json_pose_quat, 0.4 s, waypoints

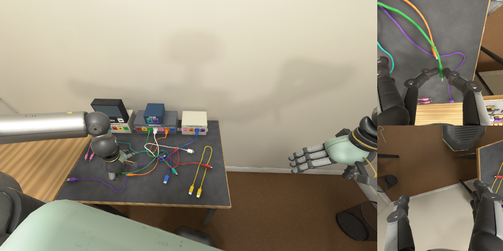R 424 -331 276, 0 0 -100, 0 100 0, 126, tips 0 -75 145, 23 74 147, 0 74 147, -23 74 147. L 319 390 75, 0 14 -99, -100 0 0, 6, tips 0 14 144, 23 -98 132, 0 -9 146, -23 -98 132. Base. Camera 130 19 701, 64 17 -75, 25 -97 0
{"right": {"position": [0.424, -0.331, 0.276], "rotation": [0.001, 0.000, -1.000, 0.000], "gripper": 0.126, "thumb": [0.000, -0.075, 0.145], "index": [0.023, 0.074, 0.147], "middle": [0.000, 0.074, 0.147], "ring": [-0.023, 0.074, 0.147]}, "left": {"position": [0.319, 0.390, 0.075], "rotation": [0.048, -0.706, 0.705, 0.049], "gripper": 0.006, "thumb": [0.000, 0.014, 0.144], "index": [0.023, -0.098, 0.132], "middle": [0.000, -0.009, 0.146], "ring": [-0.023, -0.098, 0.132]}, "base": [0.000, 0.000, 0.000]}

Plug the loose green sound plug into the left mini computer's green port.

{"right": {"position": [0.424, -0.330, 0.276], "rotation": [0.001, 0.000, -1.000, 0.001]}, "left": {"position": [0.388, 0.465, 0.096], "rotation": [0.063, -0.431, 0.899, 0.035], "gripper": 0.001, "thumb": [0.000, -0.002, 0.137], "index": [0.023, -0.088, 0.140], "middle": [0.000, 0.013, 0.135], "ring": [-0.023, -0.088, 0.139]}}
